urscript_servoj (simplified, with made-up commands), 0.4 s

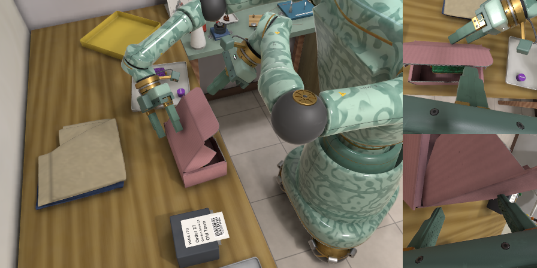R joints 94 22 -83 56 149 -84 13, 643 -45 92, -17 72 -67, -50 53 69, 82. L joints 116 6 -94 118 91 -117 143, 511 -51 202, 69 -9 -72, -14 -99 0, 0. Torso joints 151. Base. Camera 691 593 824, -14 -63 -77, -96 28 -6
right: servoj([1.6408, 0.3840, -1.4440, 0.9831, 2.6028, -1.4610, 0.2189])
right: rq_move(65)
left: servoj([2.0187, 0.1084, -1.6324, 2.0632, 1.5947, -2.0474, 2.4988])
left: rq_move(255)
set_torso([0.151])
set_base([0.000, 0.000, 0.0000])

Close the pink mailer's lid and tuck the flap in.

right: servoj([1.6409, 0.3848, -1.4445, 0.9848, 2.6018, -1.4604, 0.2186])
left: servoj([1.9791, 0.1225, -1.6315, 2.0301, 1.5347, -2.0138, 2.4297])
set_base([0.000, 0.000, -0.0001])
